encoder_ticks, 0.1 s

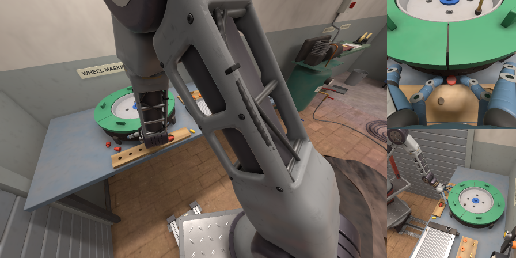R joints -42 36 129 -156 35 -98, 774 353 55, 68 30 -67, 40 -92 0, 126, tips 18 -96 133, 18 99 132, -18 26 146, -18 -26 147. Torso joints 379. Base. Camera 303 181 551, 69 -8 -72, -11 -99 0
1570,2461,3518,277,2442,935,126,18,-96,133,18,99,132,-18,26,146,-18,-26,147,379,0,0,2048

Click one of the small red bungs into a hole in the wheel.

1572,2464,3514,276,2442,936,126,18,-97,132,18,99,133,-18,26,146,-18,-26,147,379,0,0,2048
